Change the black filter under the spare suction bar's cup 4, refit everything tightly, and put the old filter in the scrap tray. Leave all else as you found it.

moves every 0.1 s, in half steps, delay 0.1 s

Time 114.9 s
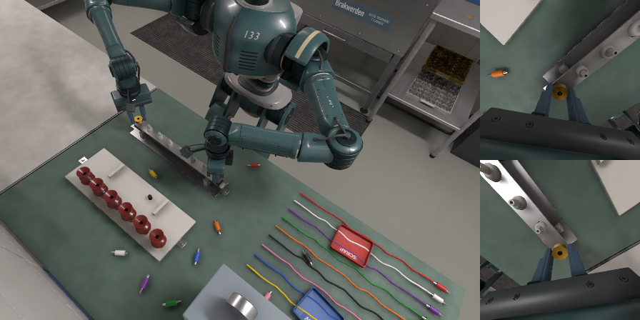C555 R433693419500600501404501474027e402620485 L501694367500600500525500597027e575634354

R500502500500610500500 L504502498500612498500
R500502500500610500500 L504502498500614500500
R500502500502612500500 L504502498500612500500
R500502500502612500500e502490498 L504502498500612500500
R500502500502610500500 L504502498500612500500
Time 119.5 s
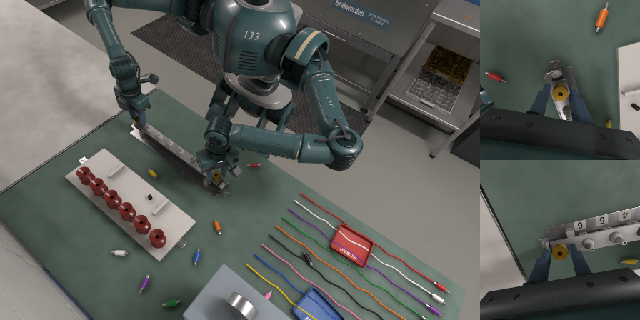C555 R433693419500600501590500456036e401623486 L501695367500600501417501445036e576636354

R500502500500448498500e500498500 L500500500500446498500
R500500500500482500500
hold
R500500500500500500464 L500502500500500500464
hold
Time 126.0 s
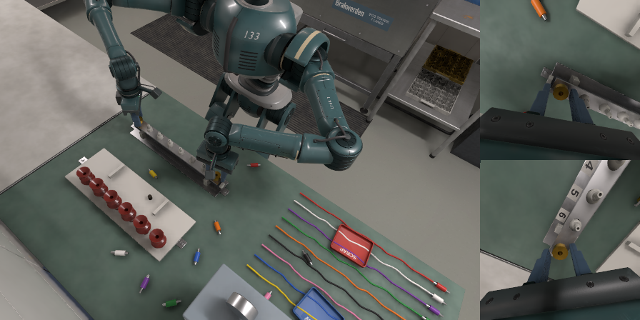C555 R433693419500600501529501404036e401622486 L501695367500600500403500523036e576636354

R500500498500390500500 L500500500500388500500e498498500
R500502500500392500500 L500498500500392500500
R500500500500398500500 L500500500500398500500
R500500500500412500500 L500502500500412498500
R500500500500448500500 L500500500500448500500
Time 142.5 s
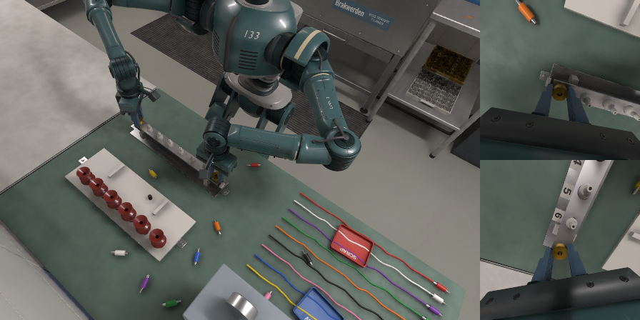C555 R433694419501600501474501403027e401621485 L501696367501600500430500571027e575635354

R500500500502612500500 L504500502502610500500
R500500500502610500500e504494496 L504500500502612500500
R500500500502610500500 L506500500502612500500e504494500
R500500500502612500500 L506500500502610500500
R500500500500612500500 L506500498500610500500
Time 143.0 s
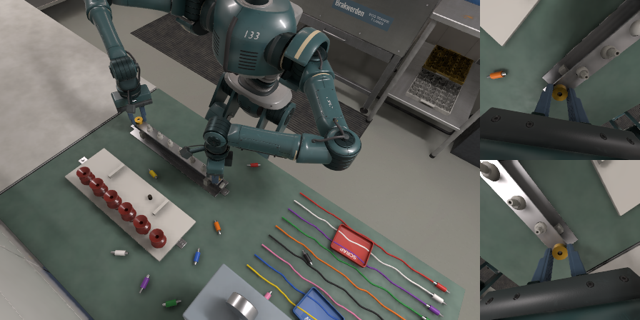C555 R433694419500600501404501473027e402620485 L501696367500600500526500597027e575635354

R500500500500610500500e502492498 L506500498500610498500
R500500500502610500500 L504500498500610498500
R500500500502612500500 L504500498500610498500
R500500500500612500500e502494498 L504500496500612500500
R500500500500610500500 L504500496500612500500
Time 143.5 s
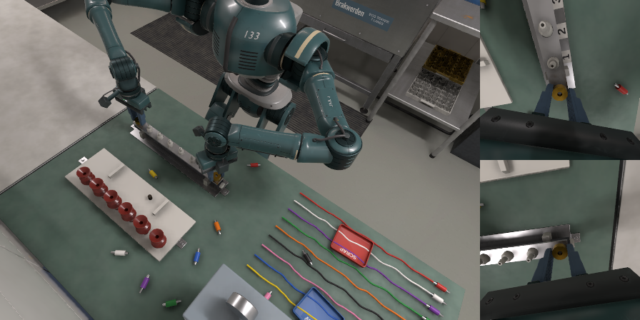C555 R433694419501600501429500570027e402618485 L501696367500600501596500527027e575635354

R500500500502610500500 L504500496498610500500e500492500
R500500500502612500500e504490496 L502500496498610500500
R500500500502614502500 L502500496500612500500
R502500500502608502500 L502500498500608500500
R500500500500598500500 L502500500500600500500
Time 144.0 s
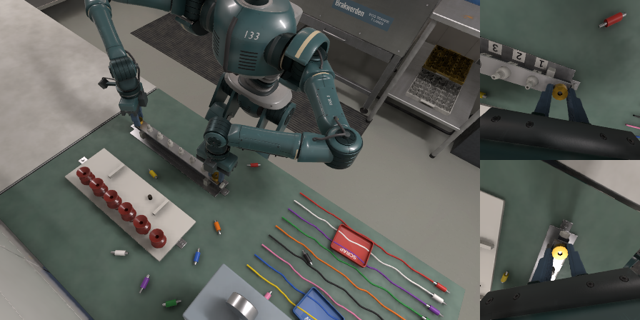C555 R433694419500600501522499597026e403616484 L501696367500600501573500432026e575634354

R500500500500576500500 L502500500500576500500
R500500500500538500500 L502500498500538500500
hold
hold
hold
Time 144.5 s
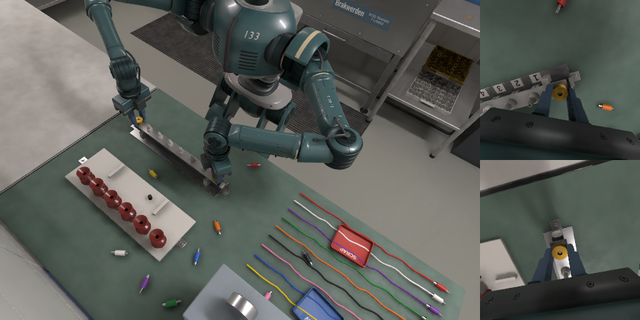C555 R433694419500600501561499579026e403616484 L501696367501600501537501407026e575634354

hold
Re502494498
R500502500
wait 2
R500502500500500500510 L500500498500498500510
hold
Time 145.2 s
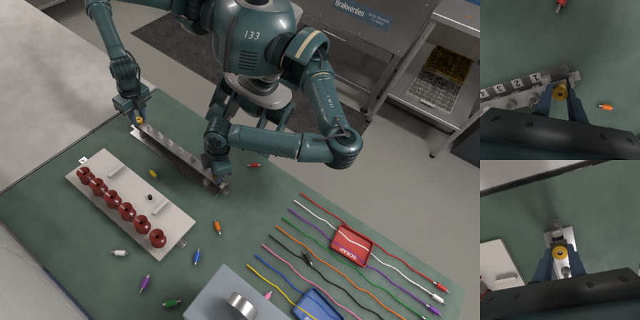C555 R433694419500600501561499579026e403616484 L501696367501600501537501407026e575634354

hold
hold
hold
hold
hold
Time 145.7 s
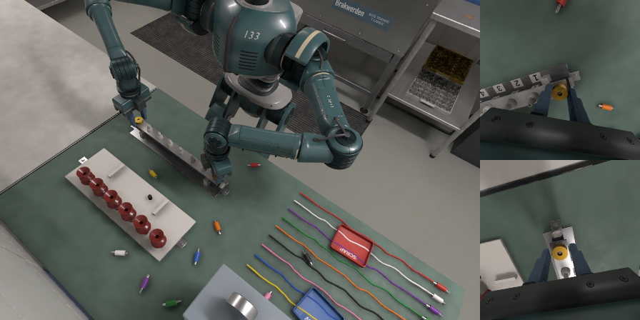C555 R433694419500600501561499579036e403616484 L501696367501600501538501407036e575634354

hold
R500492500 L500490500500496500500
R500476500500498500500 L500472500500492502500
R498464494496486500514 L494460498500478504514
R495460486492466500500 L482460493500458508500
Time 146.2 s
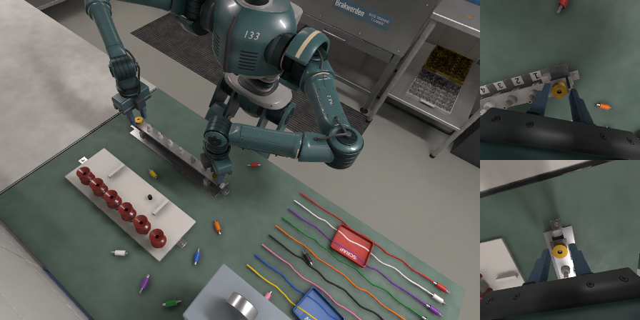C555 R433691419500600500559500580036e403614485 L501692367500600501543501410036e576633354

R489464470488448501500e500494506 L465464484503436512500e492482498
R480468453486436503500e502496496 L449468474505422514500
R473472439482428507500 L436474467509414516500
R469480429480424509500 L426482463511410518500
R464486424480424511500 L420486460513410517500
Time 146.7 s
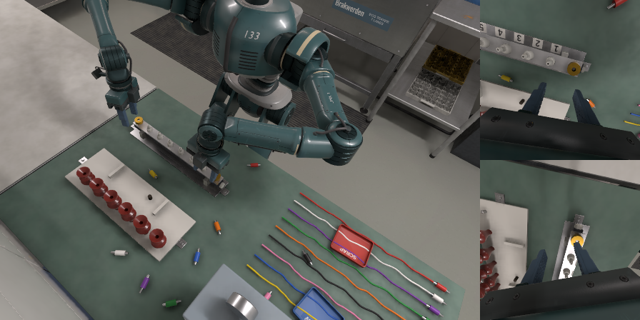C555 R428682407501599488508512599050e403614484 L488683360487599501589512456050e570630353

R462490418481424515500 L416492458517410517500
R462492416481424517500 L414494456521412517500
R462494414481426519500 L412496456523412517500
R460496414481426523500 L412496456525412519500
R460496414481426525500 L414496456527412519500
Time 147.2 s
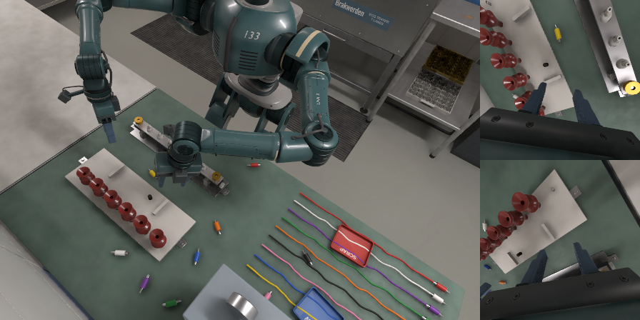C555 R418680385503596471441524577050e405620474 L465681349471596501588526539050e555633354

R462498416479426527500 L416498456531414517500e440502511
R464502420479428529500 L416502456533416518500e437504515
R467506427481434531500 L422506460533420516500e443514519
R473510437481440531500 L434512467533426516500
R482514455485450525500 L453516476529438515500
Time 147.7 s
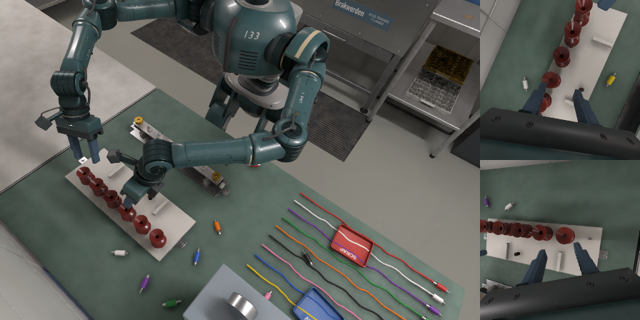C555 R409680363503590456403513519050e410627462 L443682338456590501529513595050e538636358

R489518474489464519500 L471518485523456511500
R495514486493478512500 L486516493514474505500
L494508496506488504500
hold
hold
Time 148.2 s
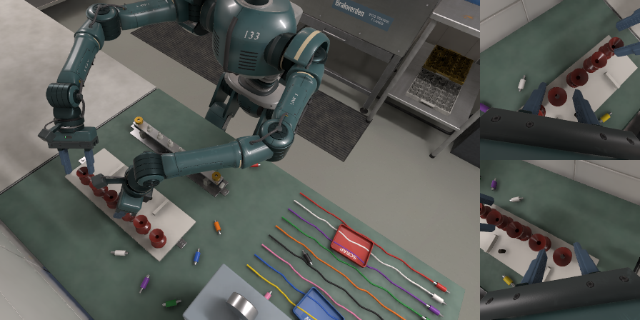C555 R407683358504587450400502495050e411631460 L437685335450587500499499600050e536638360

hold
R498514500 L500512500
R500528500 L500526500
R500538500 L500538500
R500536500 L500538500
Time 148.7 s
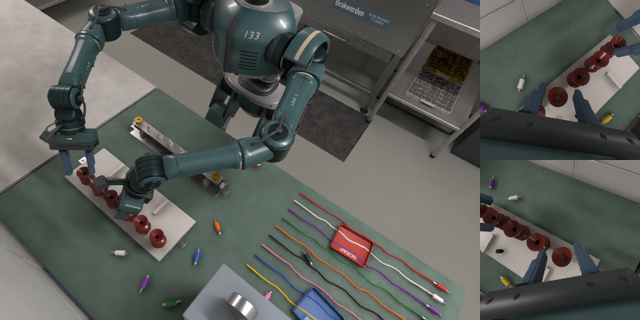C555 R407688358504587451400502496050e411633460 L437690335450587500500499600050e536641360

R500534500 L502534500
R500530500 L502530500
R500518500 L500518500
hold
hold
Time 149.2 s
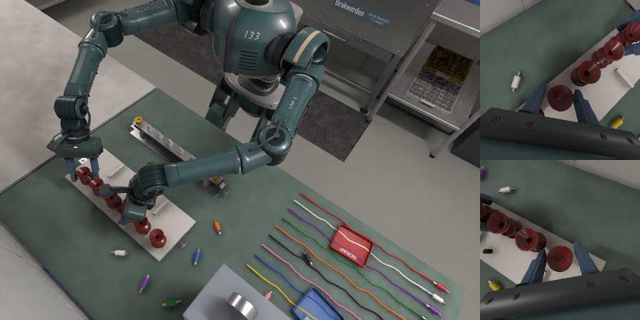C555 R407694358504587451400502496050e411636460 L437696335450586500500499600050e536644360

R500498500500500500460 L500500500500500498460
R500498500500500500460 L500500500500500498460
R500500500500500500460 L500500500500500500460
R500500500500500500460
L500500500500500500460
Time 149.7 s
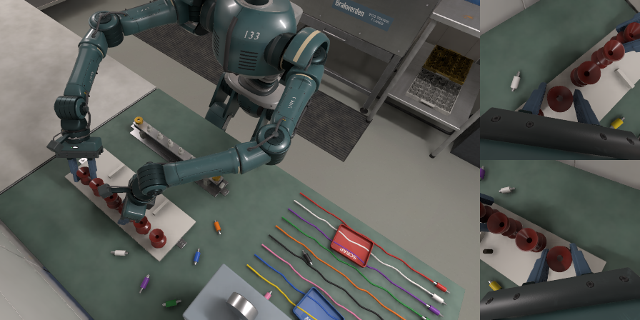C555 R407694358504587450400502496032e411636460 L437696335450587500500499600042e535643360

L500500500500500500462
hold
hold
hold
hold
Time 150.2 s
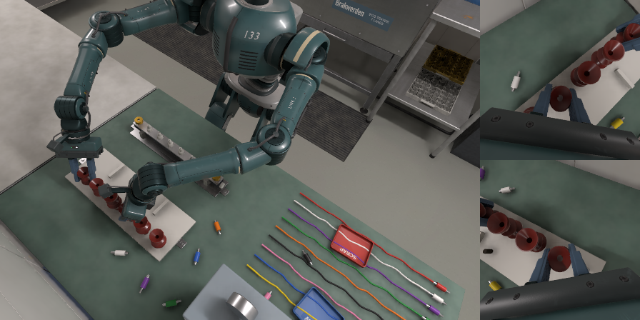C555 R407694358504587451400502496033e411636460 L437696335450587500500499600031e535643360

hold
hold
hold
hold
R500482500 L500482500
R500464500 L500462500
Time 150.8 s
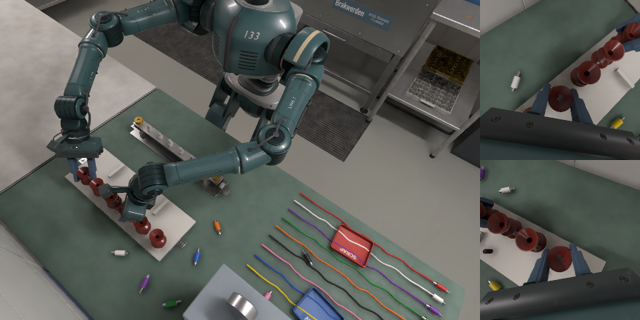C555 R407694358504587451400502495035e411635460 L437696335450587500500499600035e536643360

R500444502 L502442504500502500500
R504436506500498500500 L504434510
R519436523500494500500e485460529 L515436527500506500500
R534444542500492500500e478456543 L526444547500508500500
R545454562500492500500 L537454568500510500500
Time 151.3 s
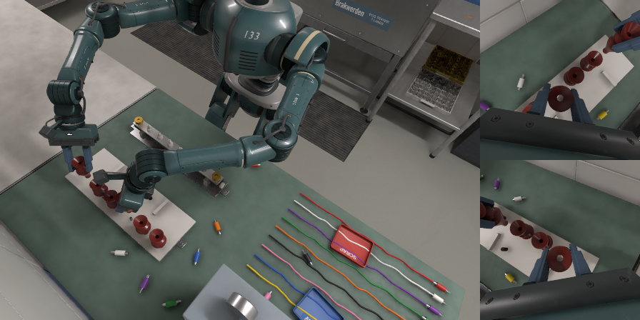C555 R409678361505587450400501493036e408626466 L439680339450587501503500600036e541635357

R553466572502490500500 L544466580502510500500
R558476575502490498500 L548474584502510500500
R562482577502490498500 L548482586502510500500
R562484579500490500500 L548484588500508498500
R562486579500492500500 L548486588500508498500
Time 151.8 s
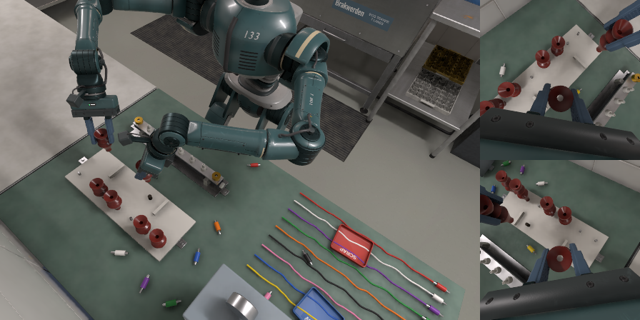C555 R424671381508587451401501484036e402621484 L452672361450587506511500599035e555632354

R560488579502492498500 L548490588502510500500e536486496
R560492579502490498500 L548492588502510500500
R557496573500490500500 L546496582502508500500
R551502568500492500500e498496542 L542502574500508500500
R538512548502494498500 L531512555500508500500
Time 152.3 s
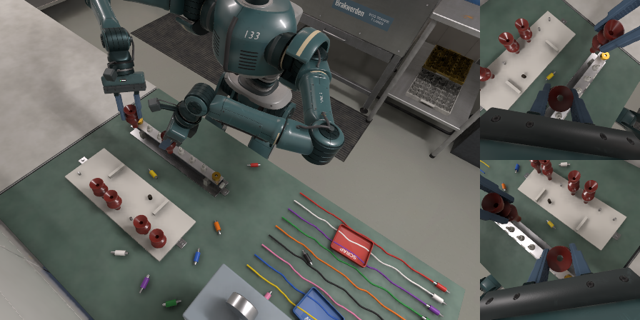C555 R439668402511587452403500477036e400619498 L465670384451587510519499598035e563630353

R523520531502494498500 L518522535
R511530516 L507530518502502498500
R504532504 L502532506
R502520500 L500522500
hold
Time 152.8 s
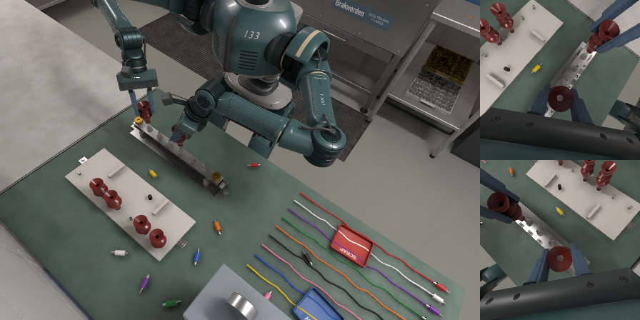C555 R444675408514587453404501473036e400622500 L469676391452587512522499598035e564633353

R500500500
hold
R498502500 L500500500
R498508500 L500506500
R500514500 L500514500500502500500
R500518498 L500520500
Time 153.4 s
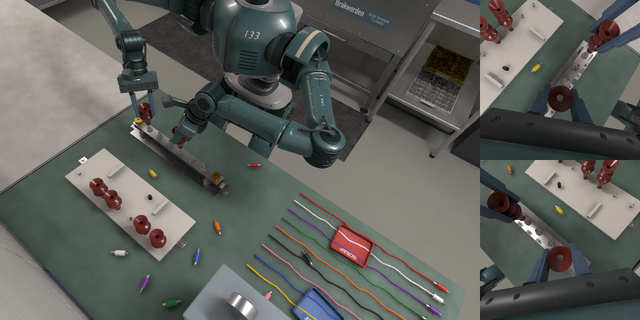C555 R444676408514587453404501474036e400623500 L469677391452587512522499598035e564634353

R500518500 L500520500
R500512500 L500512500
hold
hold
hold
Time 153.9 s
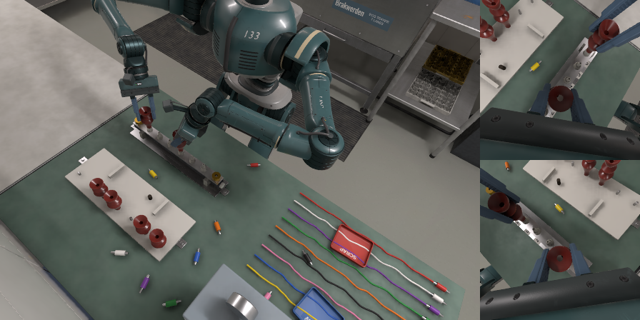C555 R444679408514587453404501474036e399624500 L469681391452587512523499597035e564635353

R500506500 L500506500
R500512500 L500512500
R502520500 L498520500
R502524498 L498524500
R502530498 L498530500
R502536496 L496538500
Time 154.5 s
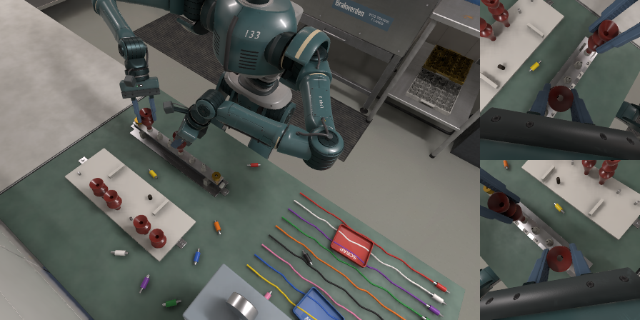C555 R444681408512587452404499474036e399625499 L468682391451586511523500597035e564636353

R502536496
L496538500
hold
hold
R500524498e500498496 L498524500
R500512500 L500512498
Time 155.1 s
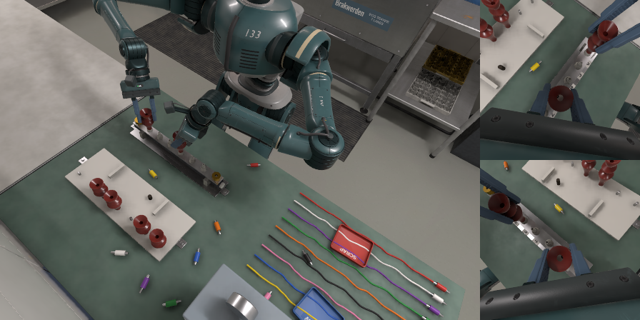C555 R444681408513586451404499474035e399624500 L468682391450586511523500597035e564637353

R500504502 L502504498
R500496502 L502496500
hold
hold
R500496504502500500514 L502496500500500500515
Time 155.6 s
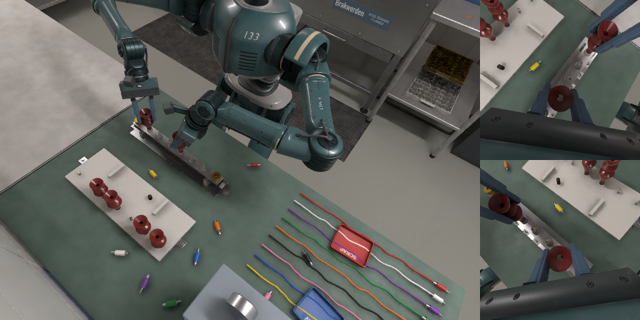C555 R444681408514587452404501474035e399624500 L468682391451587512523499597035e564637353

hold
hold
R500500500
R500498498 L500500500
R500484500 L500484500
